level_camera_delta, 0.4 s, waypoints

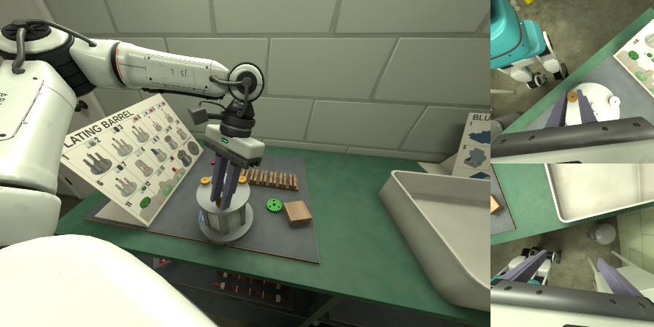R 462 200 -7, 0 100 0, 85 0 -53, 128. L -60 311 256, -23 94 -25, -73 0 68, 25. Head 32 38. Camera 490, 0 62 79, 100 0 0

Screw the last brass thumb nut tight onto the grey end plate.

R500500500500500500500 L500510500500500500492
